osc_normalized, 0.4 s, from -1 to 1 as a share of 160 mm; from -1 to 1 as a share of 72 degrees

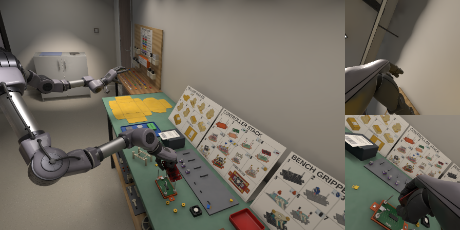R 467 -566 107, 1 -1 -100, 92 -40 1, 11, tips 16 36 122, 22 62 124, 5 62 123, -12 43 55, -28 40 50. L 817 218 288, 97 4 -23, -23 26 -94, 96, tips 15 12 123, 26 -105 124, 5 -106 125, -16 -106 122, -40 -102 103. Base. Camera -76 -1029 727, 69 57 -44, 66 -75 7

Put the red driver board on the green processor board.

[-0.001, 0.003, 0.075, 0.000, 0.000, 0.000, 0.90, 0.007, 0.007, 0.007, -0.002, -0.010, 0.000, 0.000, -0.015, 0.001, 0.000, 0.000, 0.000, 0.000, 0.000, 0.000, 0.000, 0.000, 0.000, 0.000, 0.000, 0.000, -1.00, 0.000, 0.000, 0.000, 0.000, 0.000, 0.000, 0.000, 0.000, 0.000, 0.000, 0.000, 0.000, 0.000, 0.000, 0.000, 0.000, 0.000, 0.000]
